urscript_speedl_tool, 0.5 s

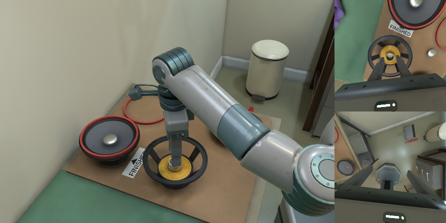R 396 378 1112, 0 100 0, 74 0 67, 128. L 6 630 562, 1 100 -1, -12 1 99, 43. Base. Camera 729, -1 65 76, 100 2 0

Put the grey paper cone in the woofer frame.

speedl(in_tool([0.000, 0.000, 0.000, 0.00, 0.00, 0.00]), a=5) # right
rq_move(0) # right
speedl(in_tool([-0.136, 0.156, -0.013, 0.18, -0.06, -0.52]), a=5) # left
rq_move(192) # left
set_base([0.000, 0.000, 0.000])
